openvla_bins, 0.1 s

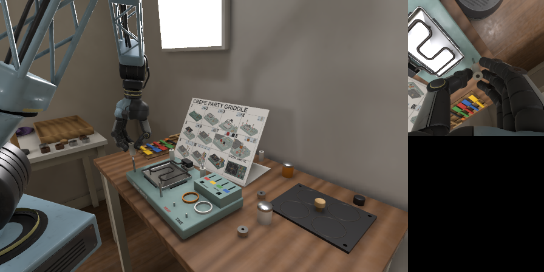R -270 29 893, -11 94 34, -99 -12 0, 16, tips 0 -18 175, 30 15 176, 0 21 179, -30 13 177. Base. Camera 484, -3 -94 -34

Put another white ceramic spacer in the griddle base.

128 130 129 128 128 128 2 128 128 128 128 128 128 128 128 128 128 128 128 128 128 128
